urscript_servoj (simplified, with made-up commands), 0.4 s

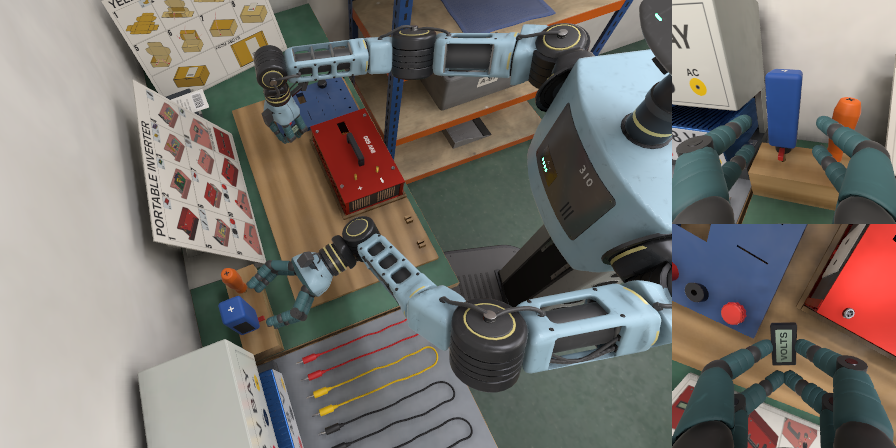R joints 76 28 -59 39 -117 95 53, 629 -340 77, 1 0 -100, -68 73 -1, 20, tips 19 -18 130, 19 18 131, -19 6 127, -19 -6 127. L joints 97 12 -123 83 -160 87 30, 676 125 165, 90 42 -16, 42 -91 0, 66, tips 18 41 131, 19 -41 131, -19 -41 131, -19 41 131. Torso joints 682. Base. Camera 519 333 896, 1 -44 -90, -99 10 -6
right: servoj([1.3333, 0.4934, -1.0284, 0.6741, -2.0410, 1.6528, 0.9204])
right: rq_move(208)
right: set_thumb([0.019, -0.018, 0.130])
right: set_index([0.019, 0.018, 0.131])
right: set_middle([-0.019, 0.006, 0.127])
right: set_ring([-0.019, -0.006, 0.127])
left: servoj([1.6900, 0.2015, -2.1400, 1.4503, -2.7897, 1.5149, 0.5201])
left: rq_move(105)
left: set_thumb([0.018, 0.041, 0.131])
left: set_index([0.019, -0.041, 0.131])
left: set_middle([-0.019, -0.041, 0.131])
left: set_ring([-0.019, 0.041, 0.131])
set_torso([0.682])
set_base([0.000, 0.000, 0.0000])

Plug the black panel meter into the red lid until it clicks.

right: servoj([1.3205, 0.6875, -0.9973, 1.0764, -1.9473, 1.8262, 0.8272])
right: rq_move(240)
right: set_thumb([0.019, -0.014, 0.130])
right: set_index([0.019, 0.012, 0.129])
right: set_middle([-0.019, 0.010, 0.129])
right: set_ring([-0.019, -0.011, 0.129])
left: rq_move(104)
left: set_thumb([0.018, 0.042, 0.131])
set_base([0.000, 0.000, -0.0003])
